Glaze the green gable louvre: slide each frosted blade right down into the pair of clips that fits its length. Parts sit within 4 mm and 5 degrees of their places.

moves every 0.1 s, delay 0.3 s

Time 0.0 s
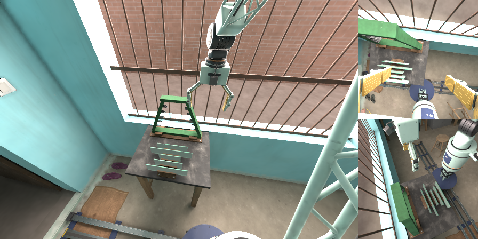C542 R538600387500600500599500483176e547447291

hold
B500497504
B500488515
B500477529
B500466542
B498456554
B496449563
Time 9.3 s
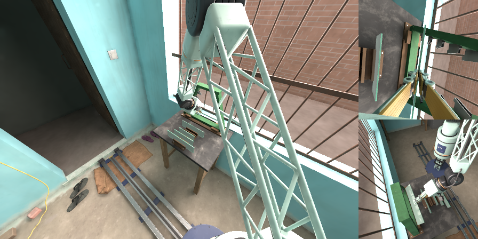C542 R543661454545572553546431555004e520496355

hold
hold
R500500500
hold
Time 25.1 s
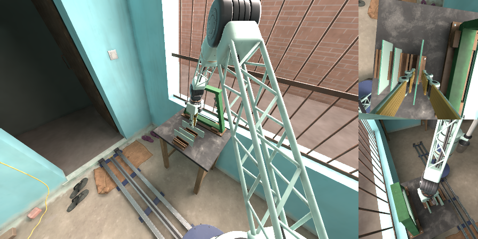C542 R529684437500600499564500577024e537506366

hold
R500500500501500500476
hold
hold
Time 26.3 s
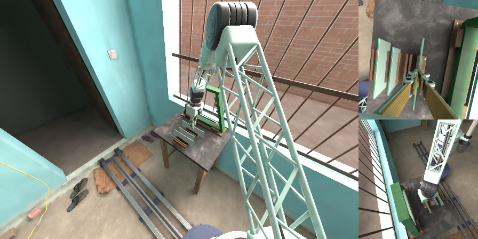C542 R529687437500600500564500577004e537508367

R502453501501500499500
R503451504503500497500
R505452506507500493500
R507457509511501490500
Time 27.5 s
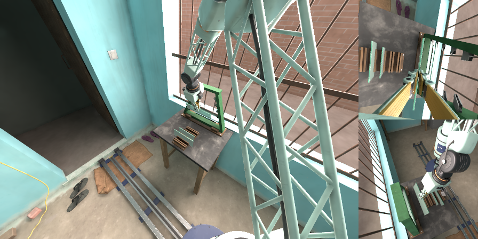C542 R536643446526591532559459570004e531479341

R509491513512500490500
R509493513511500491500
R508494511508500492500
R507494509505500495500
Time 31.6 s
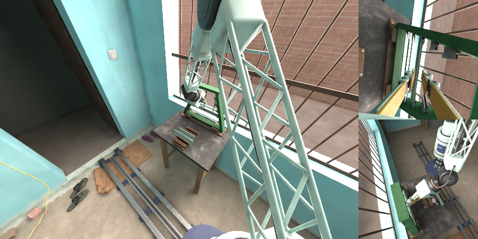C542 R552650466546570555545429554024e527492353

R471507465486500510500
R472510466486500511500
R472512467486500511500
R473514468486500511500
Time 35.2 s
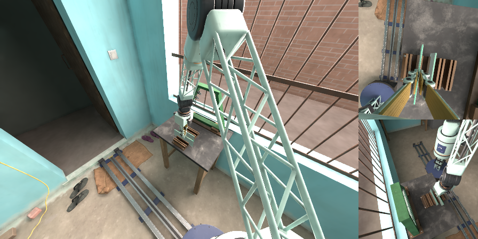C542 R507688411500600500564500577004e521499358

R501455501
R505449505501500499500
R510448512503500497500
R514450518506500494500
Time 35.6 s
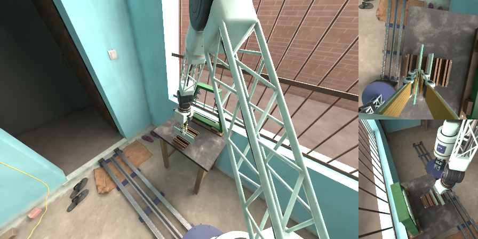C542 R507677411500600501564500577004e522493353

R518452522509500491500
R521456526512500489500
R524460529514500488500
R525465531515500487500
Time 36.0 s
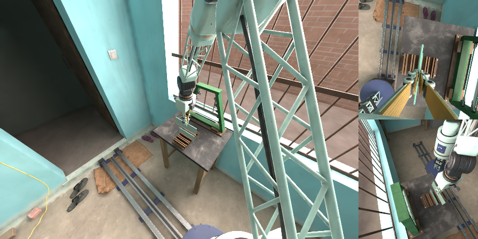C542 R512654417505600507564491576004e526479341

R526468533515501486500
R526473534515501486500
R526476533515500487500
R526479532515500487500
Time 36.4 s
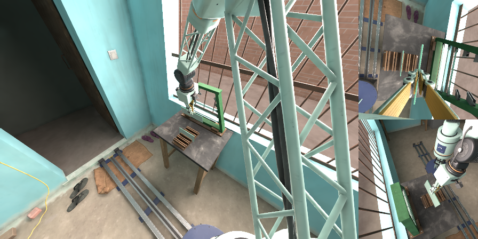C542 R523637430521594526560466572004e526471331

R526481533515500487500
R523484532513500489500
R520487527511500491500
R516491520507500494500
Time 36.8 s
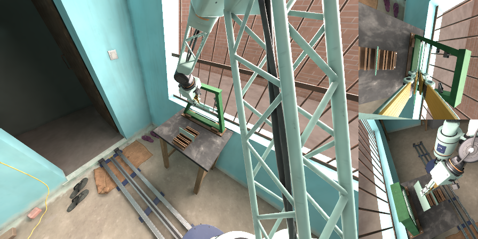C542 R535627444537582544553443563004e526471330

R510495513504499497500
R505497507
hold
hold
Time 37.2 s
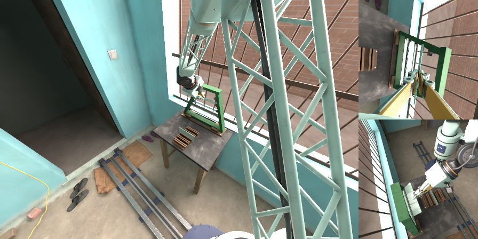C542 R544622455545572553546430555004e526473333

R501501500
R503504502501500499500
R505508505
R505509506
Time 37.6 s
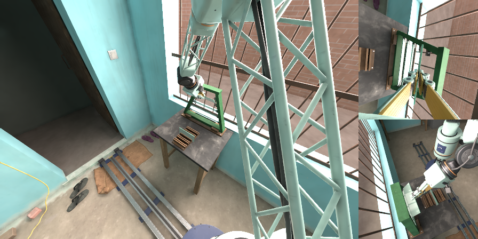C542 R544622456545571554545429554004e526473334

R505509506
R504509505
R504510506
R506511507
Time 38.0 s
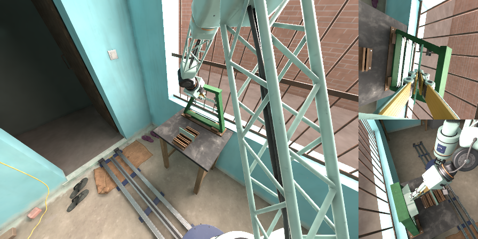C542 R546625458546570555545429554004e526476337

R507512510
R509514511
R509514511
R508513510
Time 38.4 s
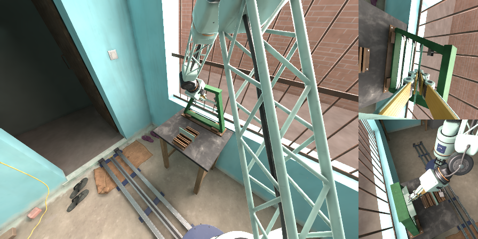C542 R549630461546570555545429554004e527479341

R506511508
R505508506
R503504504
R501502502
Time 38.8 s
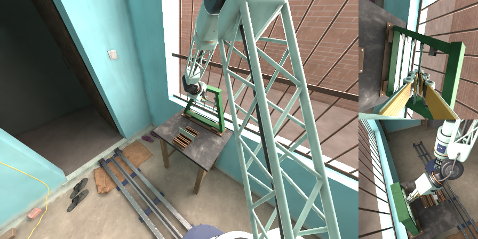C542 R552636465545570555545429554004e529484347

hold
R500500500
hold
R500500500500500500518
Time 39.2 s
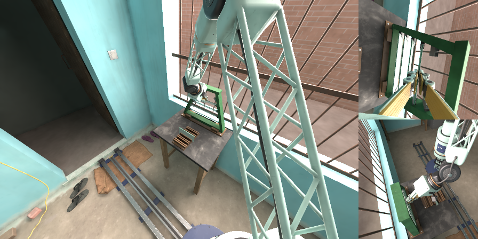C542 R554638467546570555545429554004e530486349

hold
hold
hold
R500499499
R496493495
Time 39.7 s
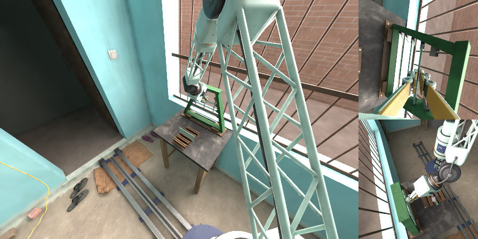C542 R554638467546570555545429554015e529486349

R490487488
R481485477498500502500
R474487469495500504500
R471498465491501507500
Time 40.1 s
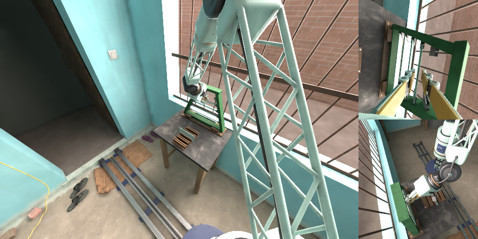C542 R553637466546570555545429554024e529485348

R470509465488501509500
R471518466486500511500
R473520467485500512500
R474524469485500512500
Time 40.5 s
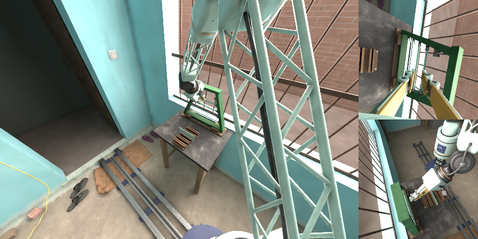C542 R543632454542576551549434558024e526477339

R473528470485500513500
R475530470485500513500
R477533472485500513500
R478536474485500513500
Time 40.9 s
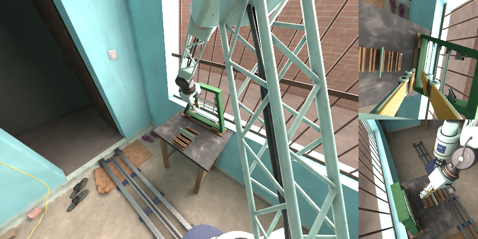C542 R531641439529589535557454568024e525475336

R480539477485500513500
R482541480486500513500
R487538486489500510500
R493531492494500507500
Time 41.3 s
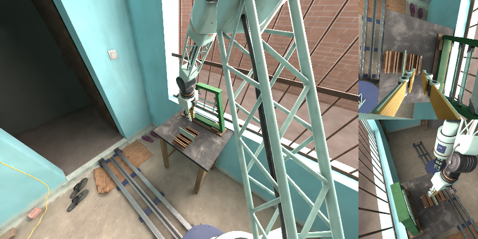C542 R522653428516597519562476574024e526480342

R497522496497500504500
R499513498
R499505500
hold
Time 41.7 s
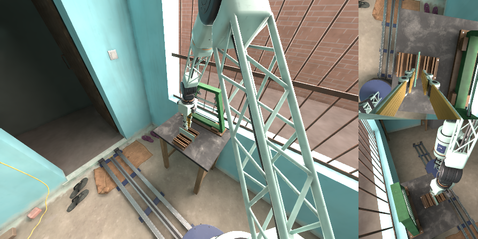C542 R515671420502600501564498577024e528490352

R500500500
hold
hold
R500501500
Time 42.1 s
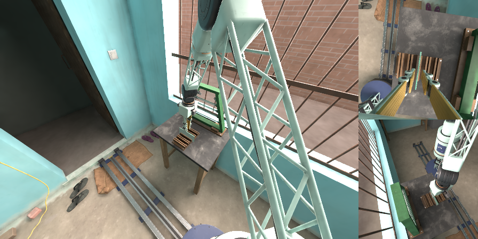C542 R515674420500600500564500577024e528492354

R500506500
R500512500
R500518500
R500519500
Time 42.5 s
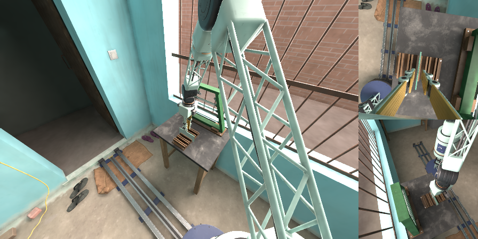C542 R514675420500600500564500577024e528493354

R500515500
R500508500
R500504500
R500501500
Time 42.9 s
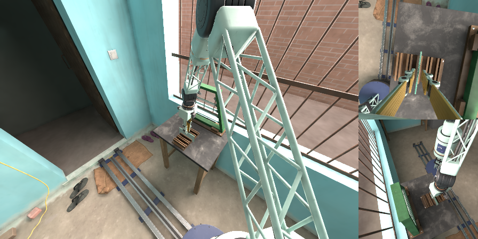C542 R515682420500600500564500577024e527497358

hold
R500499500500500500476
R500500500
hold
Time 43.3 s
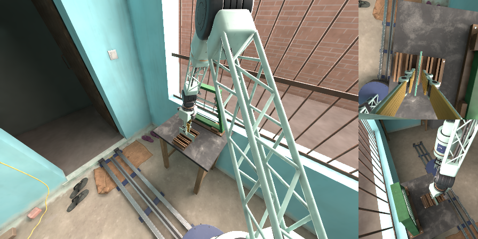C542 R515684420500600500564500577024e527499359

hold
hold
hold
R500499500
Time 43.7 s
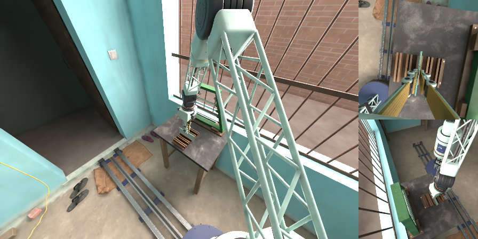C542 R515684420500600500564500577010e527499359

R500492500
R500482500
R500470500
R500461500
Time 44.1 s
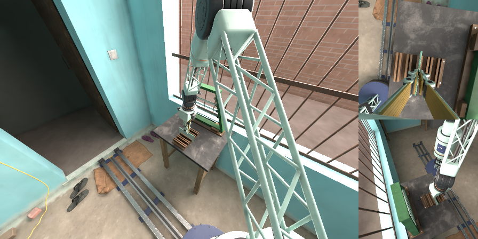C542 R515683420500600500564500577004e527499359

R502453502500500499500
R505451506501500498500
R508451509504500496500
R509452512506500494500
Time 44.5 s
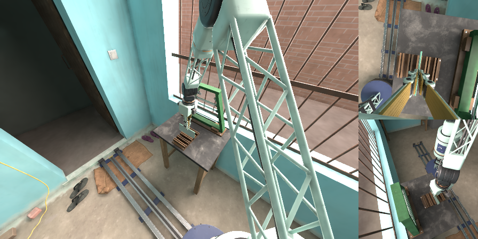C542 R515672420500600500564500577004e528491353

R511453514509500492500
R513455516510500491500
R515455518512500489500
R517457521513500488500
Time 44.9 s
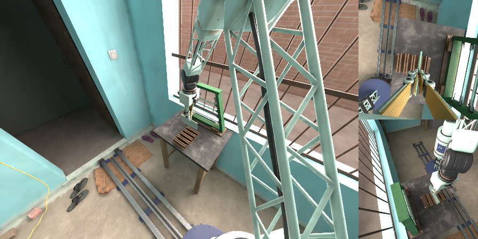C542 R518647425506599508564490576004e530478341

R518459522514500488500
R519462524514500488500
R519466525514500487500
R520470525514501487500
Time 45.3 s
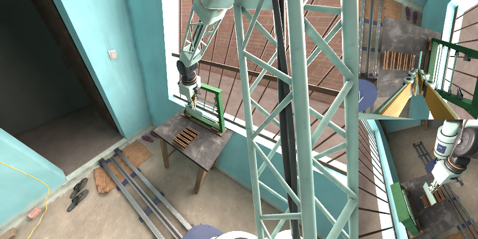C542 R525628433520595525561468573004e529469328

R520474525514501487500
R519477524514500488500
R516484522512499491500
R514488518508500493500
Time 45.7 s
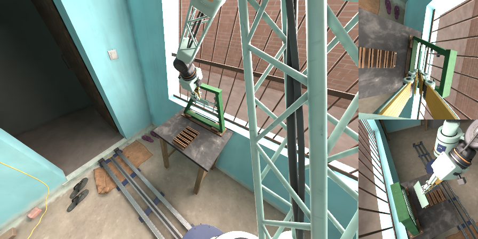C542 R535613443536583542554444564004e528465323

R510492514505500496500
R506496509
R503498503
hold
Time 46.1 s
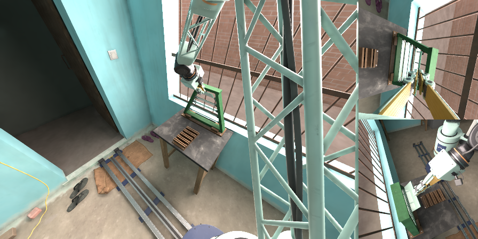C542 R541606452545572553546430555004e527465323

R500500500
hold
hold
hold
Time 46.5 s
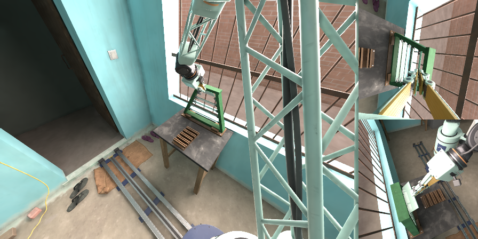C542 R543605454545571554546429554004e528466324

R502504503
R504508505
R505510507
R505508506
R505508505
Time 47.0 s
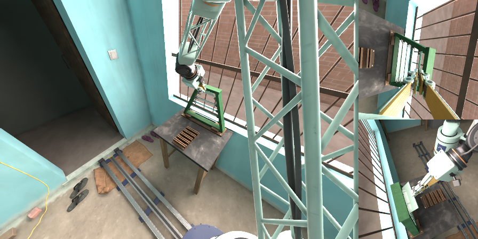C542 R543606454545571554546429554004e528466325

R505510505
R506511507
R507512509
R507511508
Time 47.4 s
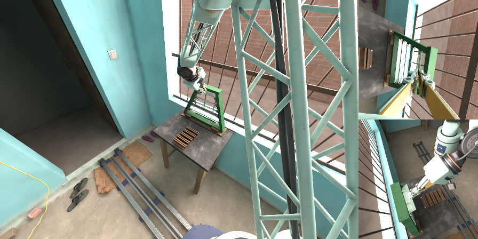C542 R545610457545571554546430554004e528469328

R505509507
R504507505
R503506504
hold
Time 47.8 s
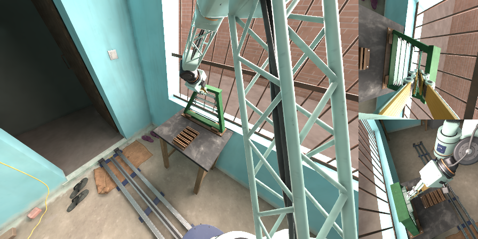C542 R548616460545571554546430554004e529472333

hold
hold
hold
R500500500500500500510
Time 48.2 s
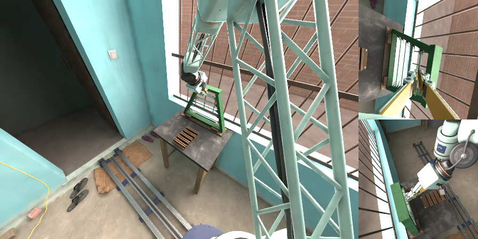C542 R550618462545571554546429554004e529474336

R500500500500500500506
hold
hold
R499500499
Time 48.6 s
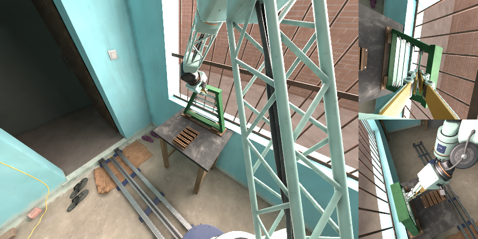C542 R550618462546571554546429554004e529474336

R496496495
R491491488500500500540
R483488479500500500540
R476490472500500500540
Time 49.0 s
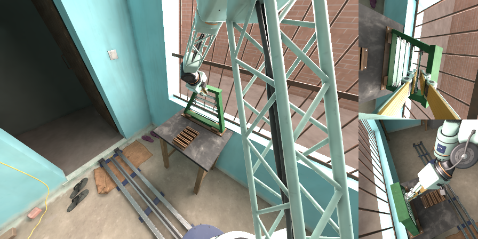C542 R549618462545571554545429554012e529474336

R472493468500500500540
R473497467
R477500472
R482500478498501500500
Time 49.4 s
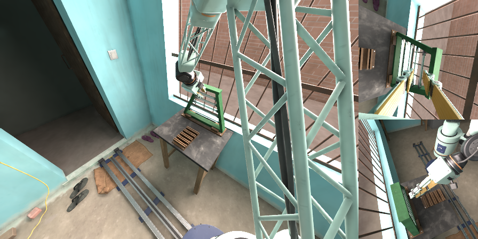C542 R541613452545570555545429554041e526469328

R488501486
R493501491
R497501496
hold
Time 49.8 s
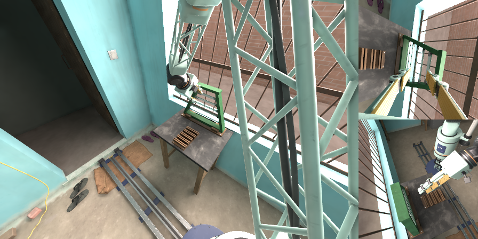C542 R531613440545570555545429554060e521465321

hold
hold
hold
hold
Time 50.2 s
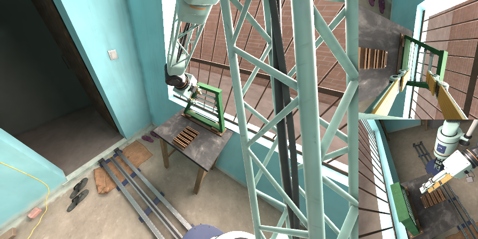C542 R530613439545571554545429554060e520465320

hold
hold
hold
hold
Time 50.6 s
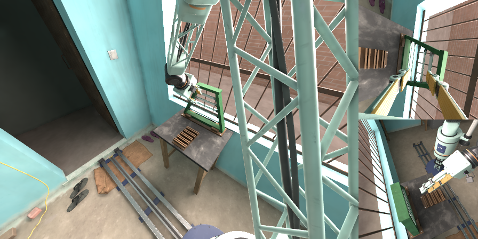C542 R530613439545571554546429554060e520465320

hold
hold
hold
hold
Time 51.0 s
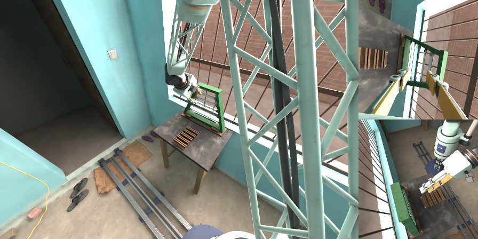C542 R530613439545571554546429554060e520465320

done
